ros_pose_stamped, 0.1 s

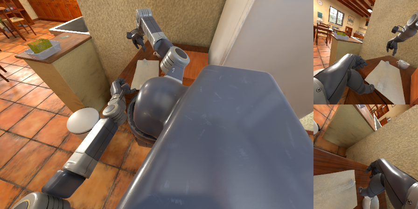R 371 -821 113, -15 -27 -95, 88 -47 0, 32, tips 15 13 125, 15 77 126, 6 43 75, -10 40 66, -21 39 60. L 326 -502 60, -19 -86 -47, -90 35 -27, 64, tips 15 -7 124, 21 -86 125, 4 -86 125, -12 -87 121, -27 -89 109. Camera 53 -79 473, 17 -62 -76, -96 -27 0
right_pose: {position: {x: 0.3709, y: -0.8205, z: 0.1126}, orientation: {x: 0.848, y: 0.507, z: -0.135, w: 0.080}}
right_gripper: {position: 0.0325}
right_thumb: {thumb_x: 0.0150, thumb_y: 0.0127, thumb_z: 0.1248}
right_index: {index_x: 0.0151, index_y: 0.0768, index_z: 0.1255}
right_middle: {middle_x: 0.0060, middle_y: 0.0435, middle_z: 0.0746}
right_ring: {ring_x: -0.0098, ring_y: 0.0401, ring_z: 0.0658}
right_little: {little_x: -0.0214, little_y: 0.0391, little_z: 0.0596}
left_pose: {position: {x: 0.3256, y: -0.5024, z: 0.0601}, orientation: {x: 0.428, y: -0.743, z: 0.379, w: 0.348}}
left_gripper: {position: 0.0637}
left_thumb: {thumb_x: 0.0151, thumb_y: -0.0074, thumb_z: 0.1243}
left_index: {index_x: 0.0213, index_y: -0.0862, index_z: 0.1251}
left_middle: {middle_x: 0.0039, middle_y: -0.0861, middle_z: 0.1252}
left_ring: {ring_x: -0.0123, ring_y: -0.0869, ring_z: 0.1213}
left_little: {little_x: -0.0273, little_y: -0.0891, little_z: 0.1092}

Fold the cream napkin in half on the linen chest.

right_pose: {position: {x: 0.3696, y: -0.8238, z: 0.1113}, orientation: {x: 0.871, y: 0.474, z: -0.113, w: 0.071}}
right_gripper: {position: 0.0227}
right_thumb: {thumb_x: 0.0150, thumb_y: 0.0215, thumb_z: 0.1248}
right_index: {index_x: 0.0150, index_y: 0.0726, index_z: 0.1255}
right_ring: {ring_x: -0.0099, ring_y: 0.0402, ring_z: 0.0658}
right_little: {little_x: -0.0207, little_y: 0.0386, little_z: 0.0599}
left_pose: {position: {x: 0.3211, y: -0.5042, z: 0.0533}, orientation: {x: 0.391, y: -0.784, z: 0.379, w: 0.299}}
left_gripper: {position: 0.0639}
left_thumb: {thumb_x: 0.0152, thumb_y: -0.0078, thumb_z: 0.1243}
left_index: {index_x: 0.0213, index_y: -0.0857, index_z: 0.1251}
left_middle: {middle_x: 0.0040, middle_y: -0.0858, middle_z: 0.1253}
left_ring: {ring_x: -0.0123, ring_y: -0.0871, ring_z: 0.1213}
left_little: {little_x: -0.0271, little_y: -0.0885, little_z: 0.1092}
